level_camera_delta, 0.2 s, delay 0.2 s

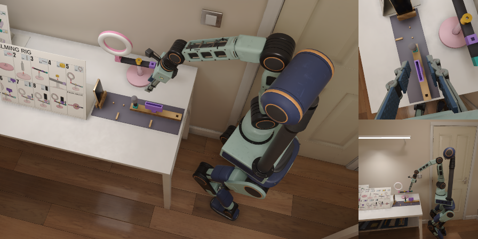R -89 1284 810, -40 91 10, 24 0 97, 38. Base. Camera 1511, 2 89 45, 100 -2 0

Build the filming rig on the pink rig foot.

R514589479498500493500 B500500500
